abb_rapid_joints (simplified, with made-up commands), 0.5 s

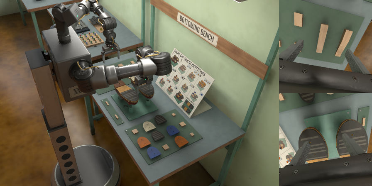R joints 100 22 -110 116 -70 1 89, 453 -141 187, 0 4 -100, -100 -7 -1, 83. L joints 104 41 -115 132 -71 -2 -89, 401 269 191, 0 0 -100, -100 -5 0, 108. Torso joints 838. Base. Camera -173 -1308 1315, 34 67 -66, 89 -46 0
T_ROB_R: MoveAbsJ [100.0,21.9,-109.5,116.0,-69.7,1.3,88.7], v10, fine, tool0;
T_ROB_R: g_MoveTo 83.1;
T_ROB_L: MoveAbsJ [104.1,40.9,-114.9,131.6,-71.4,-2.1,-89.4], v10, fine, tool0;
T_ROB_L: g_MoveTo 107.9;
Set_torso [837.5];
Set_base [0.0,0.0,0.0];

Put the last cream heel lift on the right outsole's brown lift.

T_ROB_R: MoveAbsJ [95.8,38.1,-116.1,121.8,-67.5,-7.5,75.5], v300, fine, tool0;
